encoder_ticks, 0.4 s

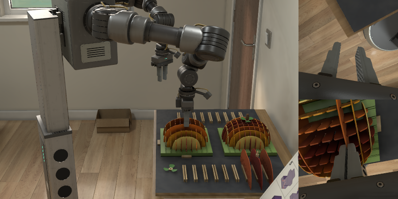R joints 84 44 -119 123 -63 -21 8, 376 -296 133, 0 0 -100, -40 -91 0, 1. L joints 90 15 -111 107 -70 -6 114, 454 115 185, 0 0 -100, -92 -40 0, 26. Torso joints 883. Base. Camera -353 -1663 888, 35 85 -39, 92 -39 -2
3003,2554,692,3446,1330,1807,2142,1,3068,2222,781,3265,1257,1974,3346,26,883,0,0,2048

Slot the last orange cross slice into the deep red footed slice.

3001,2553,691,3447,1330,1799,2144,13,3068,2221,781,3264,1257,1975,3345,26,883,0,0,2048
